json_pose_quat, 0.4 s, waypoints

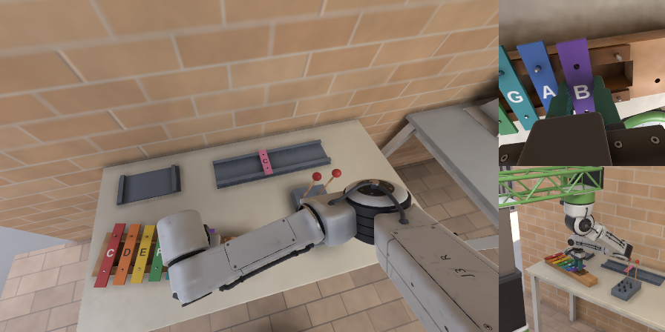R 566 318 852, 0 0 -100, 6 -100 0, 29. Base. Camera 509 198 1422, 51 3 -86, 5 -100 0
{"arm": {"position": [0.566, 0.318, 0.852], "rotation": [0.001, -1.000, -0.030, -0.001], "gripper": 0.029}, "base": [0.000, 0.000, 0.000]}

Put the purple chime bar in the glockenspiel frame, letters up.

{"arm": {"position": [0.566, 0.317, 0.838], "gripper": 0.000}, "base": [0.000, -0.001, 0.000]}
